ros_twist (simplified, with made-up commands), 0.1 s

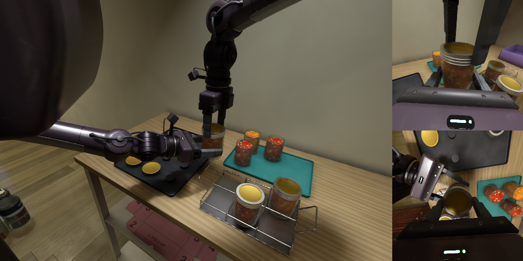R 284 -373 212, 0 0 -100, 67 -74 0, 70. L 286 -375 148, 12 -98 -17, -99 -12 0, 69. Base. Camera -192 -202 476, 85 -21 -48, -22 -98 3

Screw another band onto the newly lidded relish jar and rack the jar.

right_twist: {linear: {x: -0.002, y: -0.005, z: -0.004}, angular: {x: 0.00, y: 0.01, z: -1.96}}
right_gripper: {position: 0.062}
left_twist: {linear: {x: 0.000, y: 0.000, z: 0.000}, angular: {x: 0.00, y: 0.00, z: 0.00}}
left_gripper: {position: 0.057}
cmd_vel: {linear: {x: 0.000, y: 0.000}, angular: {z: 0.00}}
